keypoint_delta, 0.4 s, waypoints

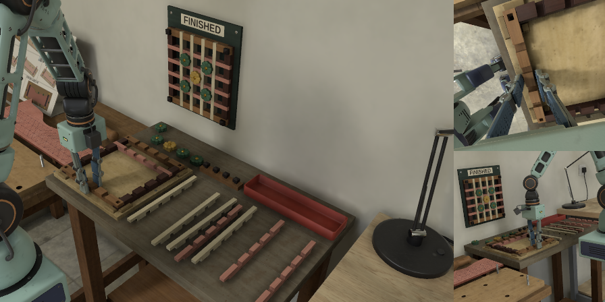R -317 690 881, 0 100 0, 63 0 78, 28. Base. Camera 725, 3 55 84, 100 -5 0

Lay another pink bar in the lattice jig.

R520464491500501505499501493 B500500500
